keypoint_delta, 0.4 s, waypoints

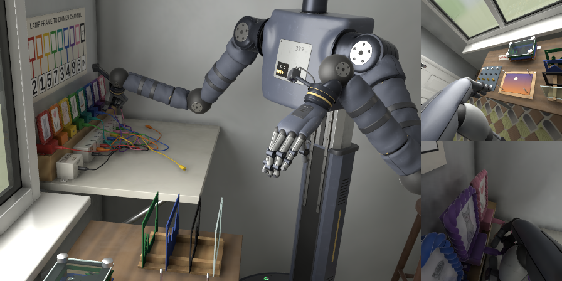R -399 554 1855, -47 88 11, 23 0 97, 6, tips 13 32 105, 18 62 108, 6 45 63, -10 43 56, -22 42 51. L 185 386 952, 0 100 0, 79 0 61, 96, tips 15 12 123, 21 -106 124, 4 -106 125, -13 -107 122, -28 -104 102. Base. Camera 646, 2 34 94, 100 -5 0

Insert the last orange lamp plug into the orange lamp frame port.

R519484500499501499502501507t504499501i500502499m500499510r500497507l500498504 L499500500 B500500500
